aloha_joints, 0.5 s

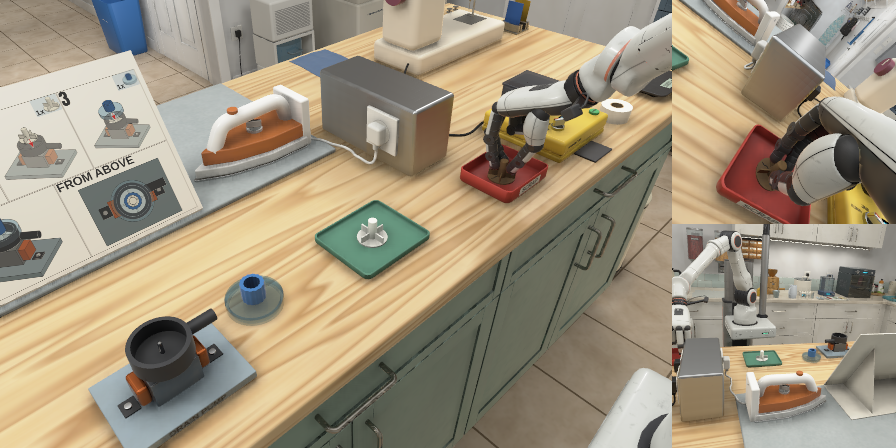R joints 49 19 108 46 40 -97, 551 -370 42, 9 -1 -100, 99 -8 9, 7, tips 21 52 177, 34 82 179, 9 79 177, -14 61 79, -31 60 72. Torso joints 491. Base. Camera 177 494 617, 54 -55 -64, -72 -69 -2
[0.850, 0.331, 1.878, 0.808, 0.691, -1.701, 0.05, 0.021, 0.052, 0.177, 0.034, 0.082, 0.179, 0.009, 0.079, 0.177, -0.014, 0.061, 0.079, -0.031, 0.060, 0.072, 0.491, 0.000, 0.000, 0.000]

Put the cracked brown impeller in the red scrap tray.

[0.850, 0.333, 1.879, 0.810, 0.690, -1.702, 0.23, 0.021, 0.038, 0.176, 0.034, 0.091, 0.178, 0.009, 0.090, 0.177, -0.014, 0.061, 0.085, -0.031, 0.057, 0.080, 0.491, 0.000, 0.000, 0.000]
